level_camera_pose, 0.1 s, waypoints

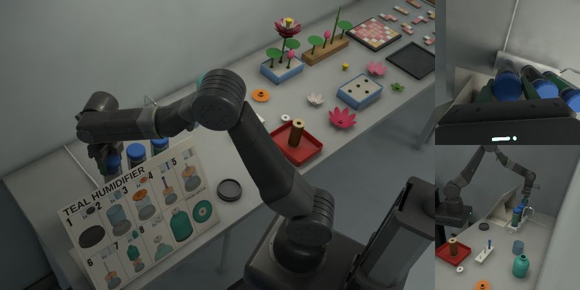R -248 1078 852, 0 100 0, 47 0 88, 57. Base. Camera 1251, 4 75 66, 100 -6 0
R438770463500600500547500588057 B500500500

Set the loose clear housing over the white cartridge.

R438771463500600500559500581047
